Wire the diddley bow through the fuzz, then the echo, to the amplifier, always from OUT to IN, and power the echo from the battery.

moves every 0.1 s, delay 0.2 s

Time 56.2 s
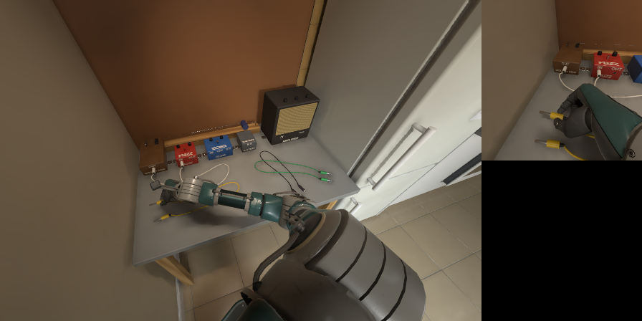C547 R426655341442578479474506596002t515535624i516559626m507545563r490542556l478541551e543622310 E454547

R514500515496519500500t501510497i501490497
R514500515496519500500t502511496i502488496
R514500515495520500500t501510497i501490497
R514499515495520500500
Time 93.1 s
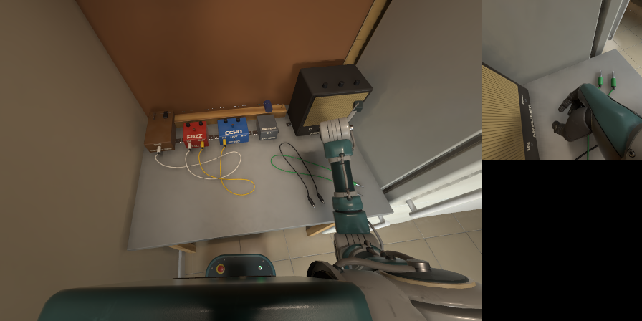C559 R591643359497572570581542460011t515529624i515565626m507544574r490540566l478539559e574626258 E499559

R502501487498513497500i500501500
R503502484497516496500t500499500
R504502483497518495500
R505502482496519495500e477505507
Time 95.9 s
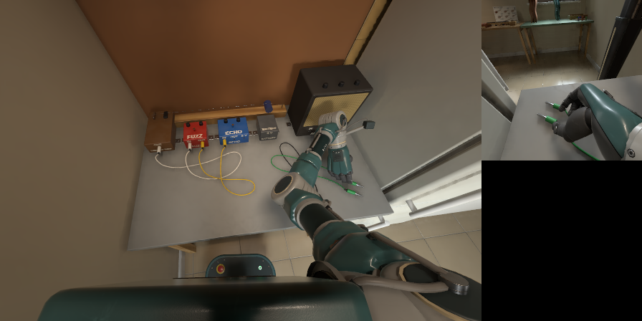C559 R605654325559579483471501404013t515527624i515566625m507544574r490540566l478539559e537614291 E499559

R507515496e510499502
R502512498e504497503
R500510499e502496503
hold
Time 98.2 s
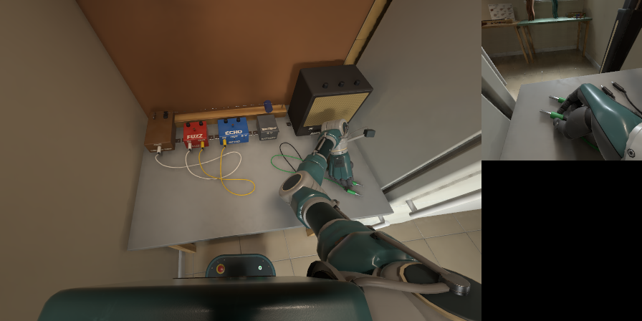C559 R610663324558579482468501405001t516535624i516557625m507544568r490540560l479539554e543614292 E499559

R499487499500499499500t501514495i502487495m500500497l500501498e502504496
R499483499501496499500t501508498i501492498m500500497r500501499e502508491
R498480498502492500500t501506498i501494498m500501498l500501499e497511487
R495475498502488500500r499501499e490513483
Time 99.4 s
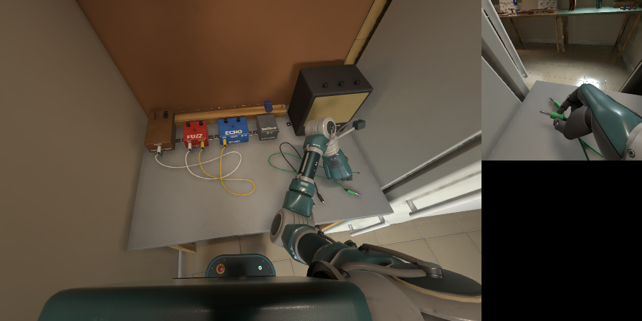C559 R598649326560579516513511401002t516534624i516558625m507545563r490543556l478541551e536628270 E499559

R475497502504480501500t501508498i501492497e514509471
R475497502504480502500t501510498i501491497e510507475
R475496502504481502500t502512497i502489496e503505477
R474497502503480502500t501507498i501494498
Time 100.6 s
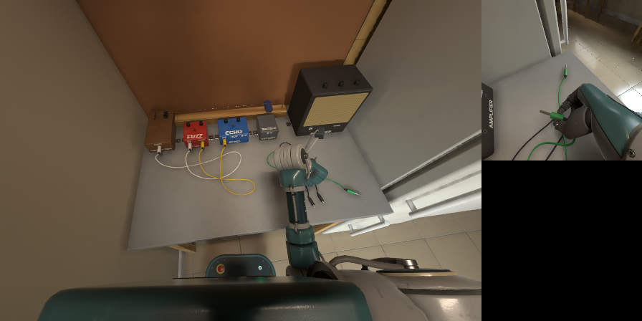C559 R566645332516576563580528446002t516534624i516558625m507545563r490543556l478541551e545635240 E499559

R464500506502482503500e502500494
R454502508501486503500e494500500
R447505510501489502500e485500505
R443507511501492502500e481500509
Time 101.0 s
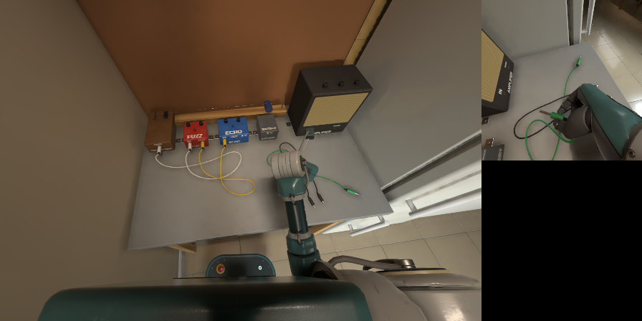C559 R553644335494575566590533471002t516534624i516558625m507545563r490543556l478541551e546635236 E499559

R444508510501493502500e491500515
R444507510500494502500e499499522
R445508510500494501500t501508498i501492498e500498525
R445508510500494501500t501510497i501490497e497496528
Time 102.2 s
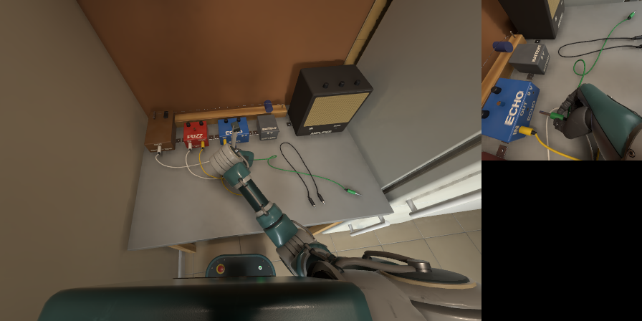C559 R498655351462572558591541507001t515535624i516557625m507545563r490543556l478541551e542632258 E499559

Rt502507498i501493498
hold
hold
hold
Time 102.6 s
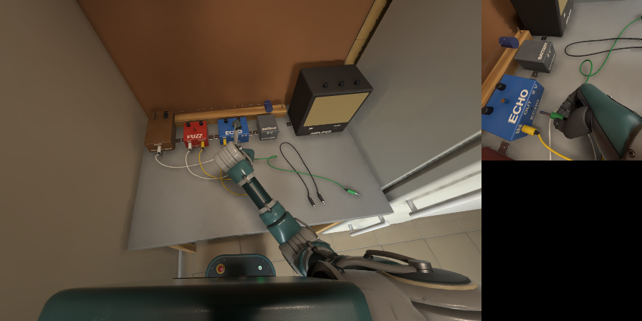C559 R498656353459572556590542512002t516535624i516558625m507545563r490543556l478541551e543632259 E499559

hold
R499500499
hold
R499499504
R499498509
R499498511501499500500
R499498508
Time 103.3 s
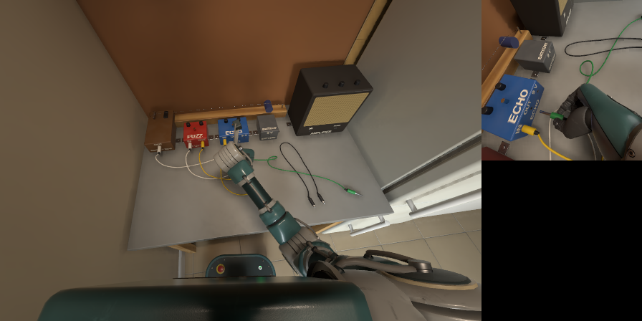C559 R498656354459572556590542512002t516535624i516558625m507545563r490543556l478541551e543632260 E499559

R500499506
R499499506
R498499505
R498499504
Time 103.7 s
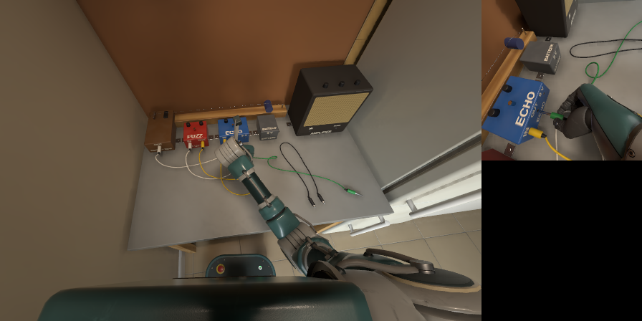C559 R498655358458572556590542513002t516535624i516558625m507545563r490543556l478541551e542631262 E499559

R499500502
hold
hold
R499499502
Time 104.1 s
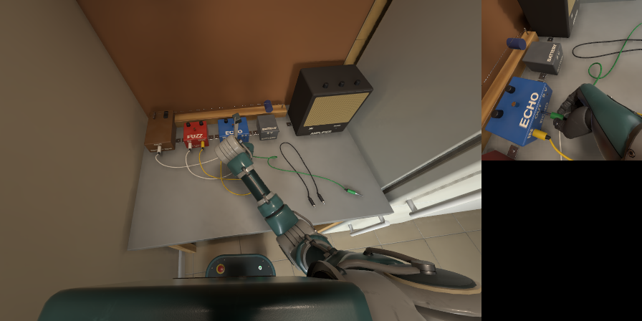C559 R498655360458572556590542513002t516535624i516558625m507545563r490543556l478541551e541630264 E499559

R499499504t501511497i502488496r500500501
R498499506t501515495i503484494
R498499505
R498499506t502515495i503484494r500500499
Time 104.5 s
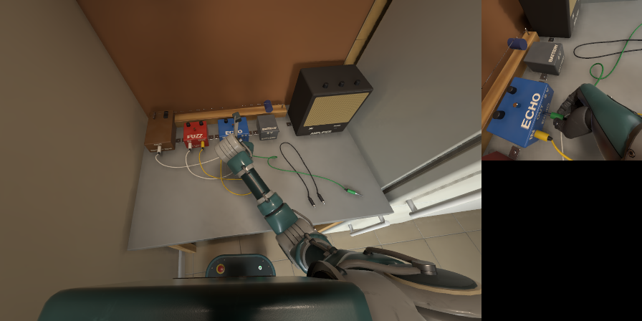C559 R498655361458572556590542513001t516535624i516558625m507545563r490543556l478541551e541630265 E499559

R498498506t503519493i503480492
R498499505t503520492i503480491
Rt501515494i503484493
Rt501509497i502491496m500500502r500499502l500499501
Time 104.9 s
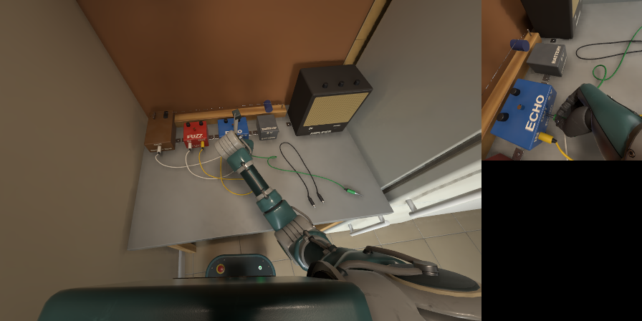C559 R498654364458572556590542513000t516541622i517553624m507545563r490543556l478541551e540629267 E499559

Rt500497500i499504500m499499505r500498507l501498506
Rt500489502i498512502m499497509r500498508l501498505
Rt500488502i498513502m500499506r500499505
Rt499488502i498511501m500500503r500500502l500500502
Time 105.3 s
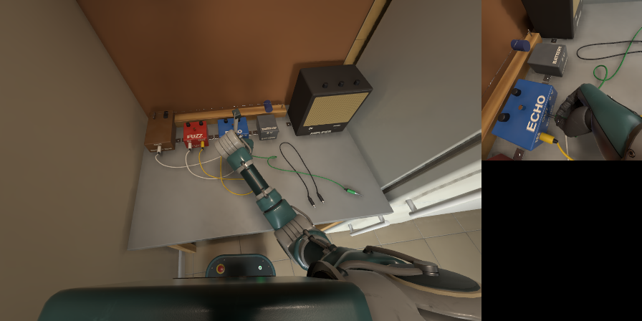C559 R497654364458571556590542513000t516540622i517554624m506544566r490541560l479540555e540629267 E499559

Rt500495501i499504500m500500502r500500502
Rt500499500m500500502l500500502
R500500498i500499500m500500502r500500502
R500501493m500501502l500500502e504501498
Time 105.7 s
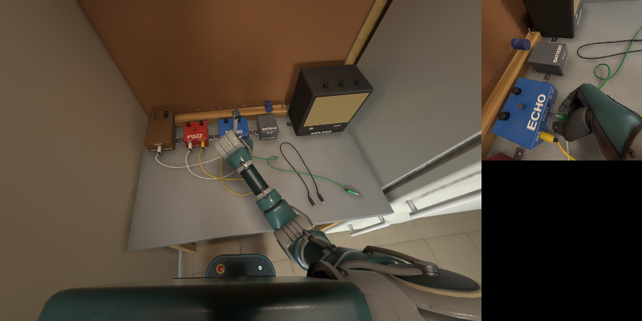C559 R497655364458572556590542513012t515528625i515566625m506543572r490540565l478539557e540629267 E499559

R500502487500501500500e505502493
R500502484
R500502486500501500500
R500501492
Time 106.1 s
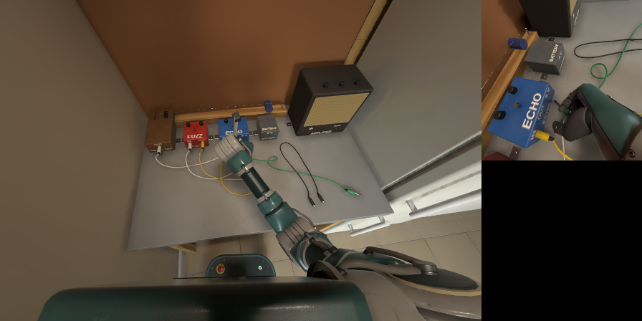C559 R498656360458572556590542512011t515529624i515565625m506544574r490540566l478539559e541630265 E499559

hold
R500500499
hold
hold
hold
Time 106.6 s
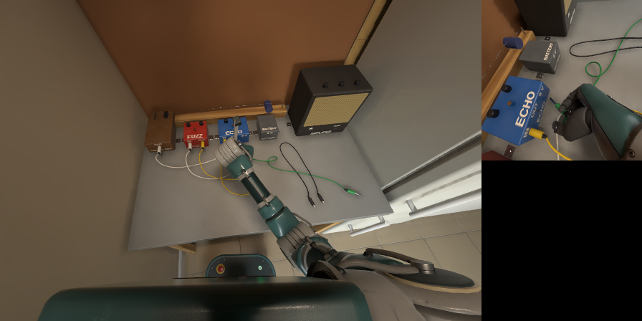C559 R498656358459572556590542512011t515529624i515565625m506544574r490540566l478539560e542631263 E499559

hold
R498499498500503498500t500499500i500501500
R497498497500507495500
R495497496500512492500e487496512
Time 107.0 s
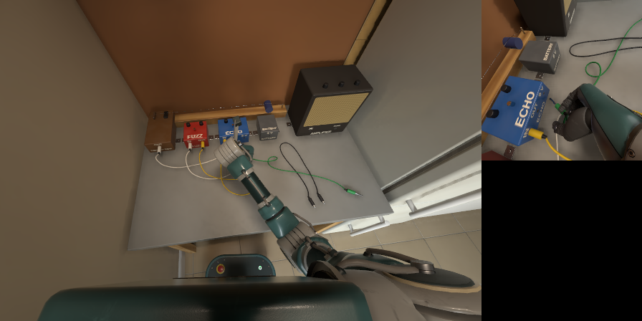C559 R498656358459572556590542512011t515529624i515565625m506544574r490540566l478539560e542631263 E499559

R494497496500514490500e488493519
R495496496500516489500e489489525
R495496495499516489500e488486527
R495496495498516489500e486484529
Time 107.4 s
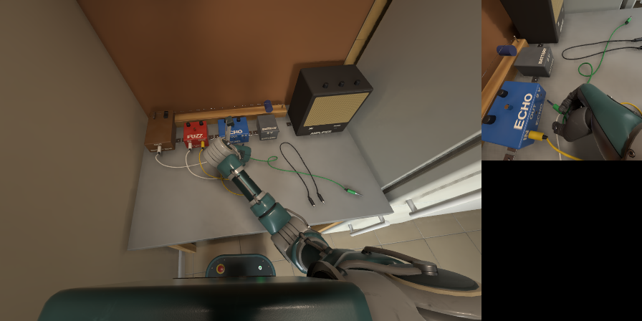C559 R497655357475575561594533498012t515528624i515566625m506544575r490540566l478539560e537629267 E499559

R496497496498516489500e484482528
R496496497498514491500e480484521
R496497498498512493500e471491505
R497498497498509495500e470497495
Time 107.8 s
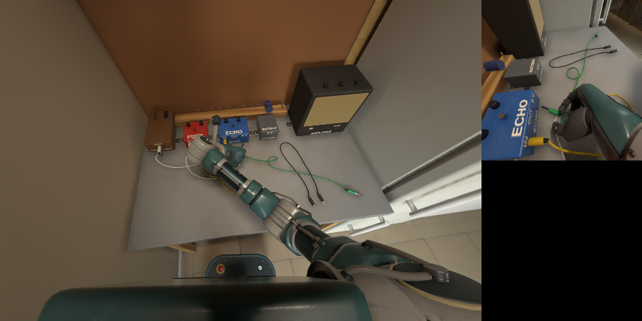C559 R497654355501578563595518476012t515528624i515566625m506544575r490540566l478539560e532623278 E499559

R498499497498505496500e478498494
R499499498499502498500
hold
hold
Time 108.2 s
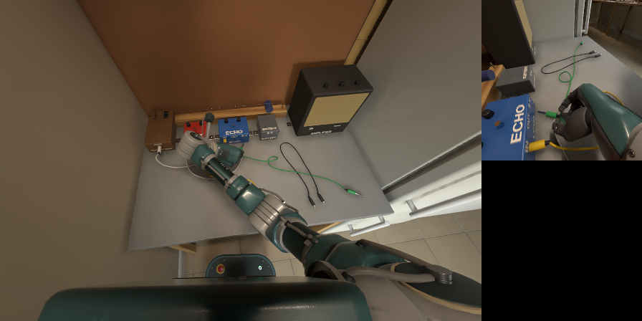C559 R496653354516579559592509463012t515528624i515566625m506544575r490540566l478539560e522620278 E499559

hold
hold
R504503504497500501500
R509507509494499502500e509494514
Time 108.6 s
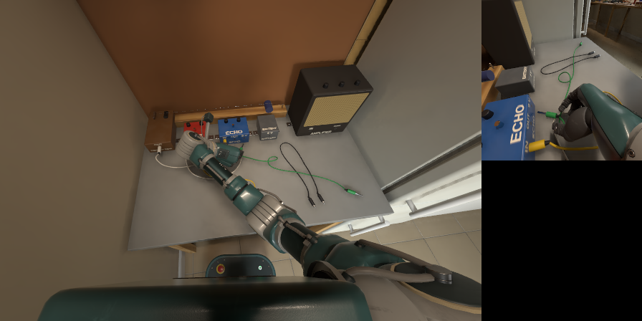C559 R496653354517579559592509463012t515528624i515566625m506544575r490540566l478539560e521620278 E499559

R512510511492498502500e514492519
R512511511492498502500e513492518
R508511507494499502500e508493513
R504511503496499501500e505495508
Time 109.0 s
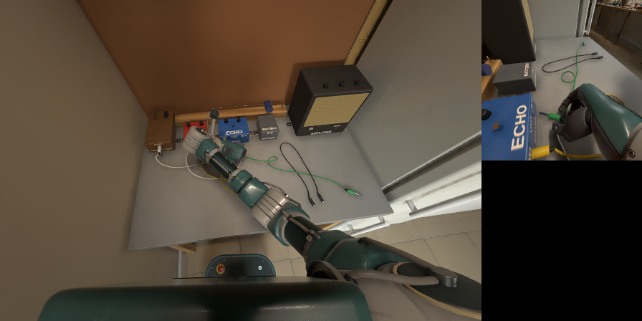C559 R499657358514584552593507463012t515528624i515566625m506544575r490540566l478539560e524619282 E499559

R501510500e502497505
R500509500e502498504
R500505499
hold
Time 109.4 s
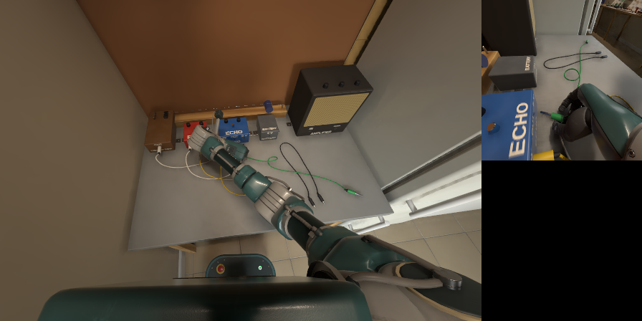C559 R501662359512587548593507464012t515528624i515566625m506544575r490540566l478539560e527617285 E499559

R500501499
Rt500503500i499498500
Rt500505500i500496500
Rt500505500
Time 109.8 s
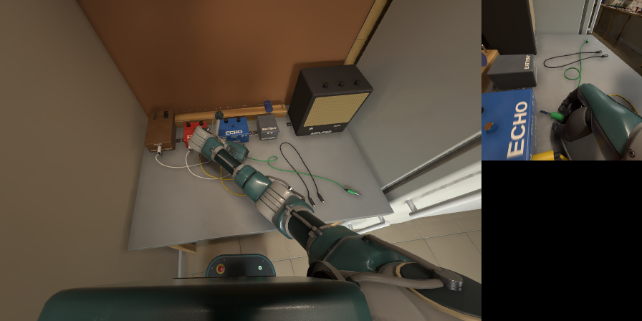C559 R501662359512587548593507464012t515528624i516565625m506544575r490540566l478539560e527616286 E499559

Rt500505500i500495500
Rt500504500i500496500
Rt500504500i500495500
Rt500501500i500498500
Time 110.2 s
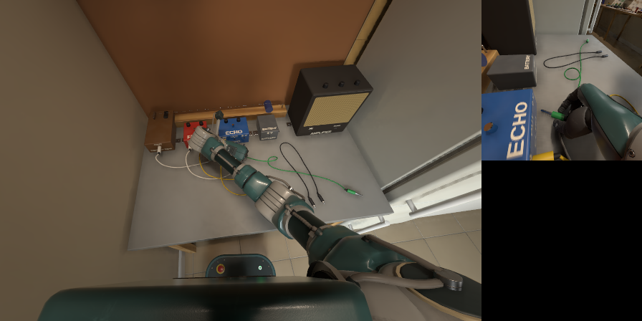C559 R501662359512587548593507464004t515534624i516562626m506544575r490540566l478539560e527616286 E499559

Rt500507497i501492497m500500499r500500499l501500499
Rt501514495i502486495m500500497r500500497l501500497
Rt502518493i503482493
Rm500500497r500500497l501500497
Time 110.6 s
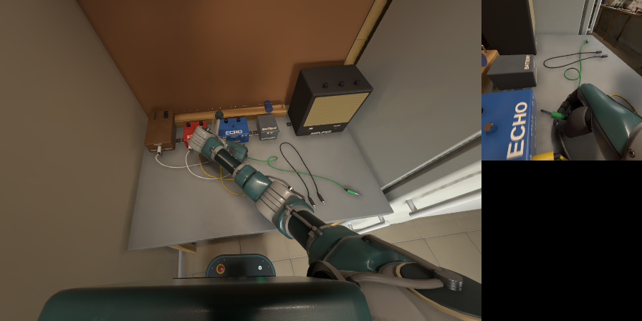C559 R501662359512587548593507464002t515535624i516559625m506544574r490540566l479539559e527616286 E499559

R499500499m500500497r500500497l501500498
Rm500500497r500500497l500500498
Rm500500497r500500497l500500498
hold
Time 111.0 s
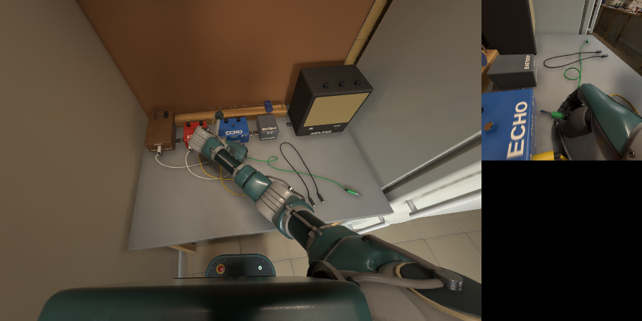C559 R501662359512587548593507464001t515536624i516559625m507544570r490540562l479539555e527616286 E499559

R499499499m500500497r500501497l500501498
R500495498
R500491496t502514495i503485494m500500497l500501498e507499503
R500490494502498501500t501508498i501491497m500500497r499501498e513501502
R500491494503495503500t501507498i501493497l500501499e517504499
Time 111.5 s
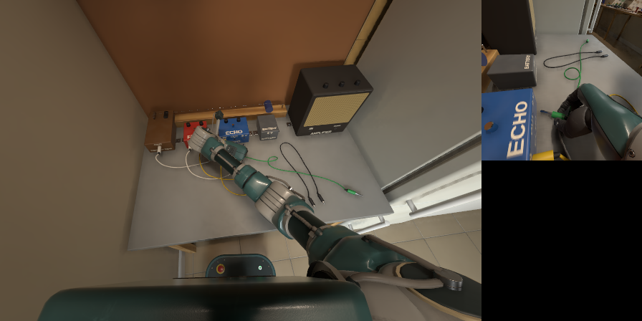C559 R501662359512587548593507464001t515536624i516559625m507544566r490541558l479540553e527617286 E499559

R500494492504491506500i501493498m500501498r500501499
R499494491506488508500r500502499
R499495489507486510500
R499494489506485510500
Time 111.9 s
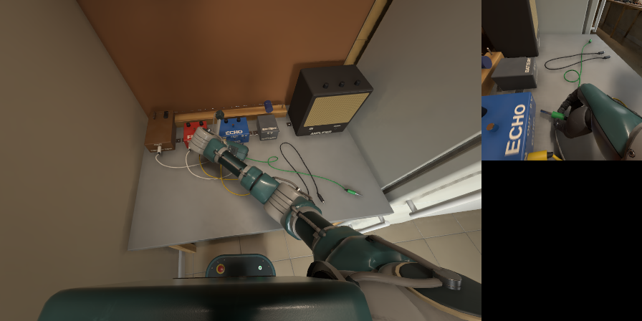C559 R501658357505585552595512471002t515535624i516560625m507545563r490542556l478541551e534619285 E499559

R499495490505485511500
R498495491505485511500
R499496495504487511500
R499498499503489509500
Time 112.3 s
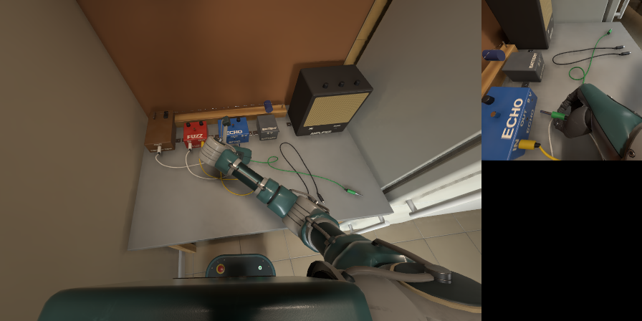C559 R500656353481580558596528493002t515535624i516560625m507545563r490543556l478541551e547624278 E499559

R499501503502492507500
R498502505502495505500
R499501504501497502500
hold
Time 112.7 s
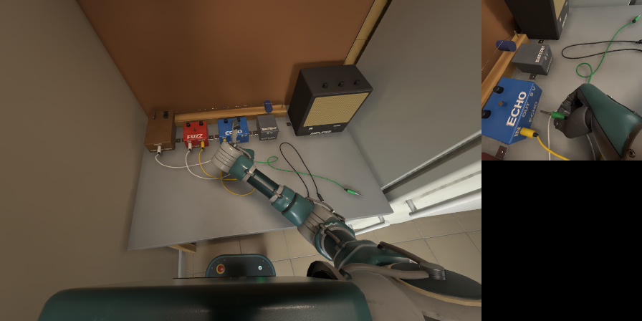C559 R499655353462573557591541509002t515535624i516560625m507545563r490543556l478541551e556625273 E499559

hold
hold
R498500504498501500500
R496499509496502500500
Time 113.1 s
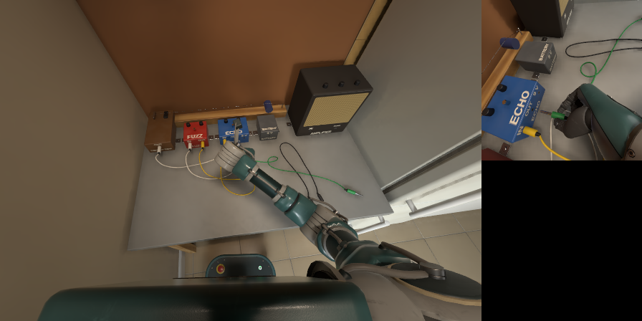C559 R499655354459572556590542512002t515535624i516560625m507545563r490543556l478541551e557625273 E499559

R496498510
R497499508498501499500
R498499506
R498499505
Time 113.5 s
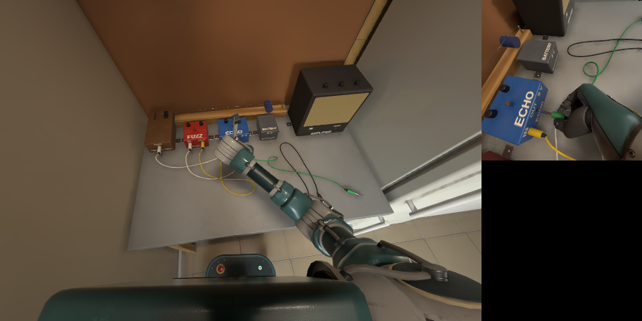C559 R498655357460574554590543509002t515535624i516560625m507545563r490543556l478541551e555624276 E499559

R499500504t502507498
R499500504
hold
hold
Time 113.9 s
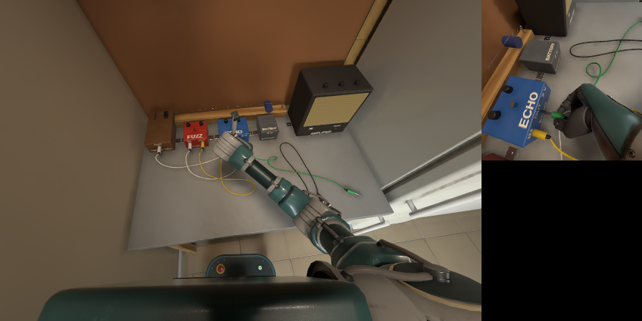C559 R497655360460575554590542508002t516535624i516560625m507545563r490543556l478541551e553624277 E499559

hold
R499499501t502512496i501488496m500499501r500500501
R499499504t503515495i502484494
R498499506t503516495
R498500505m500501500r500500499
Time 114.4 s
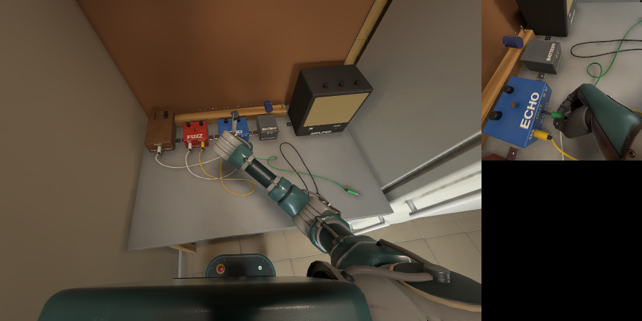C559 R497655361460575554590542508002t516535624i516559625m507545563r490543556l478541551e552623278 E499559

R498499505
R499498506t504519493i503481493
R499498505t505522491i504478490
Rt506525489i505474488
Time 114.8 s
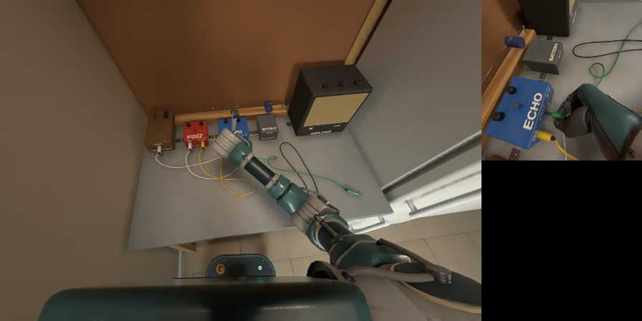C559 R497655363460575553590542508001t515536624i516559625m507545563r490543556l478541551e551623279 E499559

R498499504t507528487i506471486
Rt507531485i506468483
Rt507532483i507467482
hold
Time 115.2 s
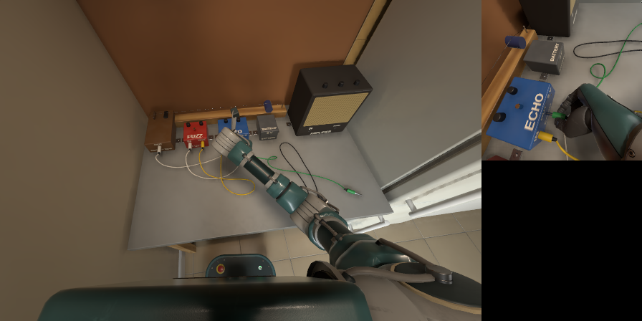C559 R497655364460575553590542508000t514537624i516559625m507545563r490543556l478541551e551622280 E499559

Rt505525489i505474488
Rt502508497i502491497
Rt500499500i500501500
Rt500498500
Rt500498500i499501500
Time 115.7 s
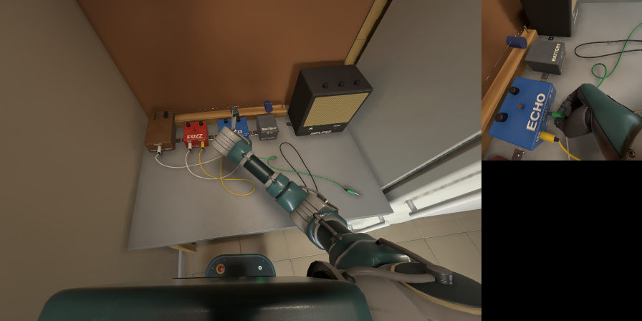C559 R496655364460575553590542508001t515537623i516560625m507545563r490543556l478541551e551622280 E499559

Rt500498500i499501500
Rt501496500i500503499
Rt500497500
Rt500497500i500502500m500499502r500499501l500499501
